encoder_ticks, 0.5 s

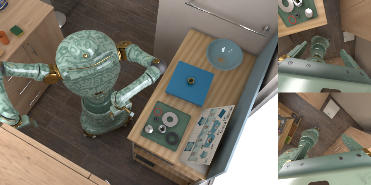R joints 15 132 -4 105 164 -103 40, 345 -454 373, 0 0 -100, 0 -100 0, 110. L joints 125 25 -98 99 -98 109 -130, 429 77 324, 0 -1 -100, 22 -97 1, 110. Torso joints 357. Base. Camera 971 -50 1808, -38 17 -91, 36 93 2
2215,3551,2000,3245,3914,877,2508,110,3475,2328,930,3177,929,3293,573,110,357,0,0,2048

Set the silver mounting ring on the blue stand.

2214,3551,2000,3245,3913,877,2508,110,3416,2503,860,3270,856,3235,677,110,357,0,0,2048
